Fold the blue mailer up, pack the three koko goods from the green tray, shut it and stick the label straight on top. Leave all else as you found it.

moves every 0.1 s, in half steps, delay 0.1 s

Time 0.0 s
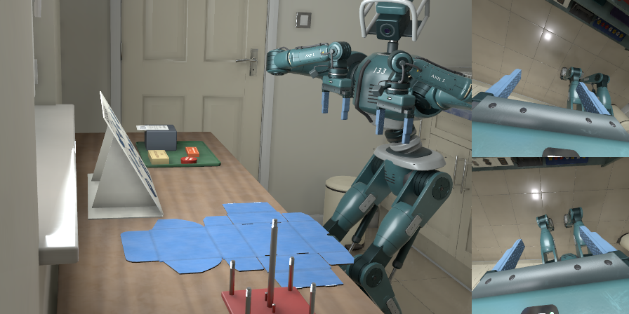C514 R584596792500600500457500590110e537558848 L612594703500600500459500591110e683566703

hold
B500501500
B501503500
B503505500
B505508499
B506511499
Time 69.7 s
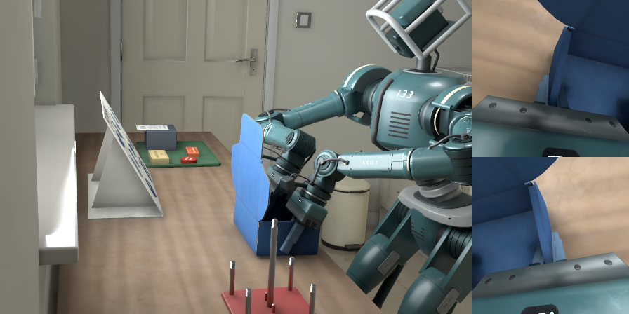C514 R518637641456589488475501597009e526593721 L530637592455589489476500597009e613572554

B500498500
B499495500
L500502496 B499491500
B498487500
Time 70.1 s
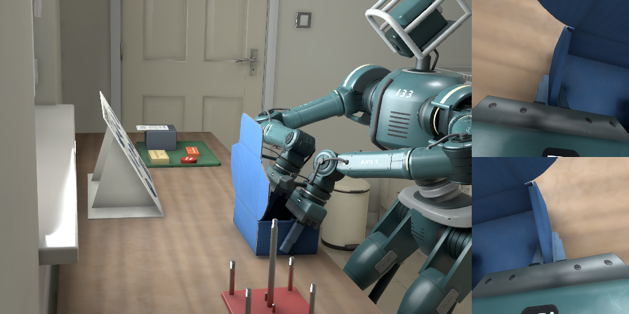C514 R518637643456589488475501597009e525593723 L529637594455589489476500597009e613572556

B498483500
B497480499
B497477499
B497474500
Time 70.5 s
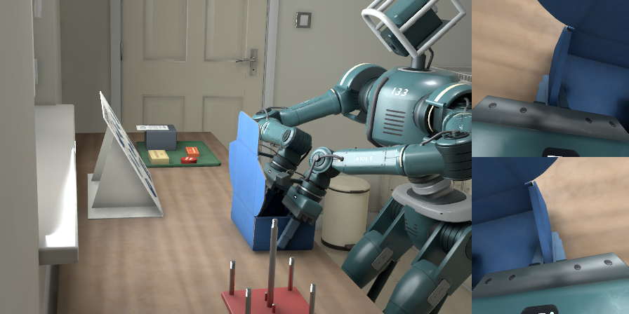C514 R516637651456589488476501597009e524593731 L527637602455589489477500597009e611572564

B497471500
B496468500
B495466499
B495464499
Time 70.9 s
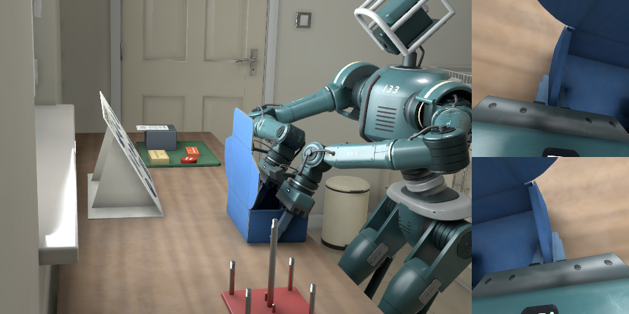C514 R513637662456589488476501597009e521593740 L524637612455589489477500597009e608572573

B495462499
B495461500
B495460500
B495460500
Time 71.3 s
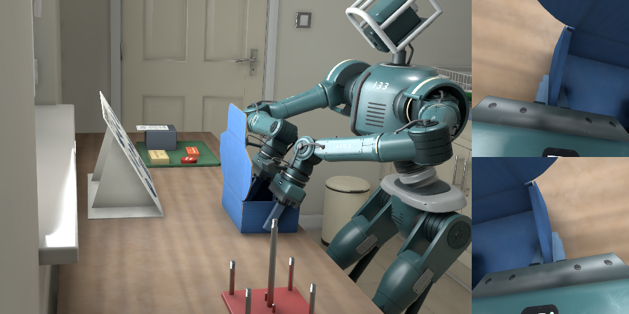C514 R509637678456589488476501597009e518593756 L521637628455589489477500597009e605572589

B495460499
B495460499
B495459499
B495461500
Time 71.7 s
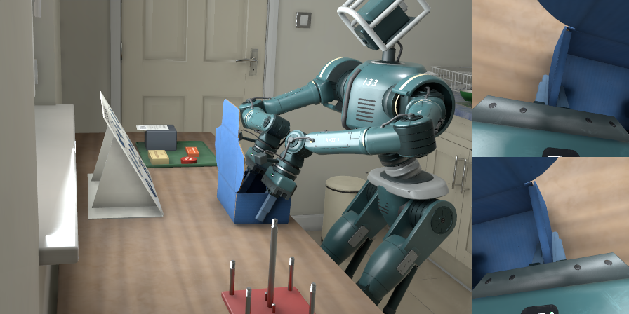C514 R505637694456589488476501597009e514593772 L516637645455589489477500597009e600572605

B495462500
B495463500
B496465499
B496468499
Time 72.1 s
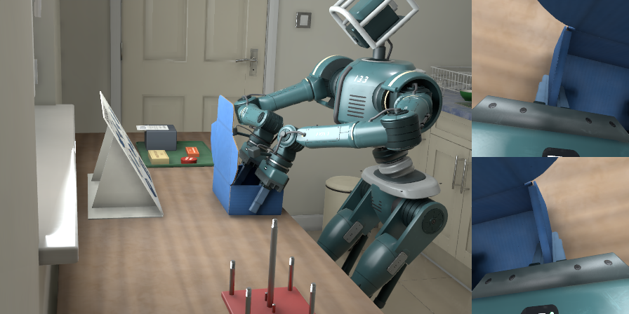C514 R502637710456589488476501597009e510593788 L513637661455589489477500597009e597572621

B496470499
B496473500
B497476500
B498479500
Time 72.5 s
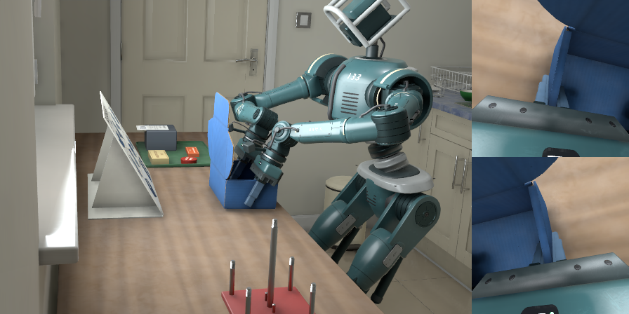C514 R499637722456589488476501597009e507594801 L510637673455589490477500597009e593572633

B498482500
B498486500
B499490500
B499494500
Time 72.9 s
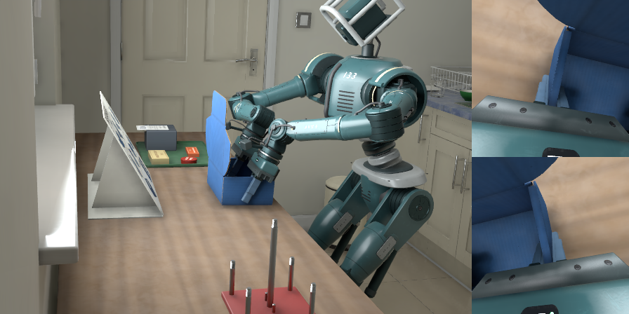C514 R497637729456589488476501597009e506594808 L508637679455589490477500597009e592572641

hold
hold
hold
hold
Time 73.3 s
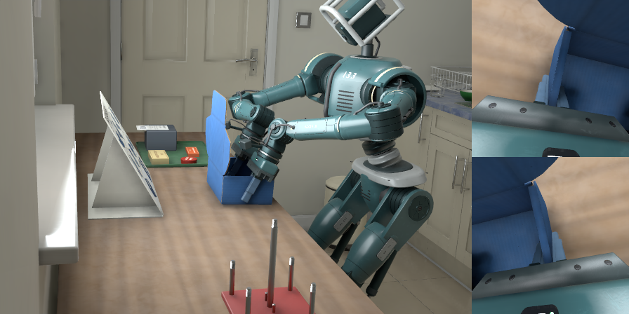C514 R497637730456589488476501597009e505594810 L508637680455589490477500597009e591572642

R500498500500500500510 L500498500500500500510
R500494500500500500517 L500494500500500500517
R500480500 L500480500502500500500
R500460500500500500505 L500462500504500502500
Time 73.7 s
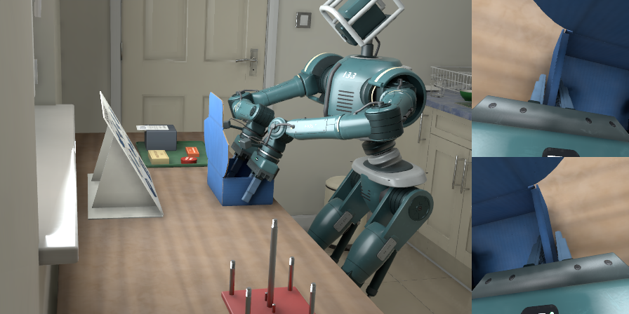C514 R497636730456589488476501597025e505593810 L508637680456589490477500597024e591571642

R506436501500502500500 L502438500506500503500
R511422505498506500506e489454493 L508424499508500501500
R514418518494516497500e483436504 L515418492508500501500
R512426534491528493505e484430514 L522424482508500501500
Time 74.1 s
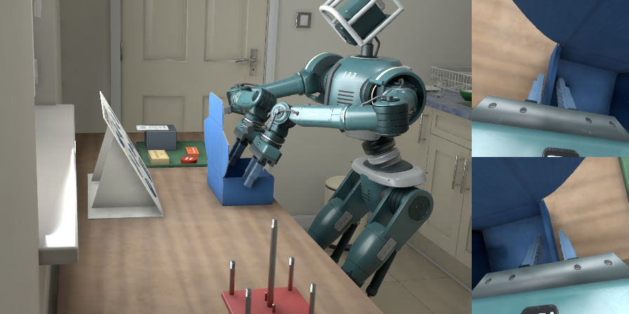C514 R499621731456589489481503598032e502583809 L510622680455589494477495597026e597566641

R503446549491534491500e484432536 L532444461508500501500
R491464559491534491505e488444551 L541464442508500501500
R480476574491534491500e490454571 L546484431506498501500
R477480584489536493506e497462584 L544488426506500503500e583502495
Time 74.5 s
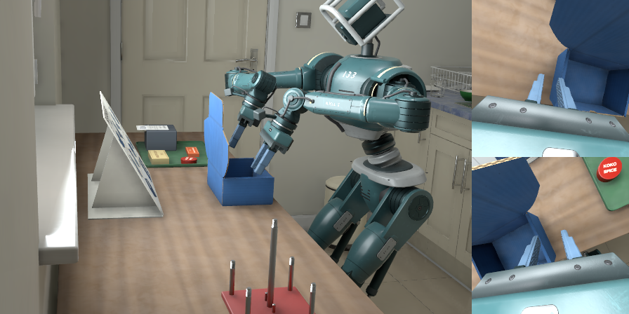C514 R498612741459591493502509600042e500574816 L516613671454589499477490597026e607564638

R476486592491536493500e502480591 L546496427504500500500e577504498
R476484592491534491505 L540494430504500500500
R474494592491534491500 L527502455
R473494586491534493505
